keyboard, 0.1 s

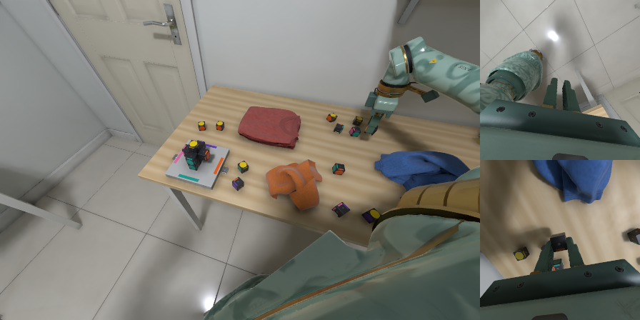R 458 370 436, 15 98 -8, -54 2 -84, 26. L -388 269 -26, 0 100 -1, -43 1 90, 12. Base. Head -30 52. Camera 451, 0 79 61, 100 0 0

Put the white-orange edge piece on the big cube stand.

R> a25 r2 s6 q9 x26
